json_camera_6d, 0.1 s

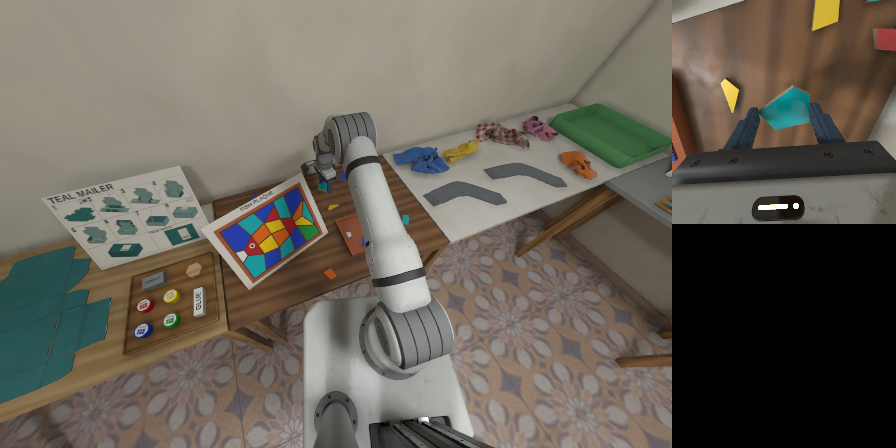R -49 -175 1029, -1 56 83, -53 -71 47, 61. Base. Camera 820, 0 -56 -83
{"arm": {"position": [-0.049, -0.175, 1.029], "rotation": [-0.847, 0.440, -0.300, -0.532, -0.706, 0.467], "gripper": 0.061}, "base": [0.000, 0.000, 0.000]}

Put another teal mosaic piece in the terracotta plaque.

{"arm": {"position": [-0.020, -0.125, 0.993], "rotation": [-0.923, 0.320, -0.214, -0.385, -0.762, 0.520], "gripper": 0.057}, "base": [0.000, 0.000, 0.000]}
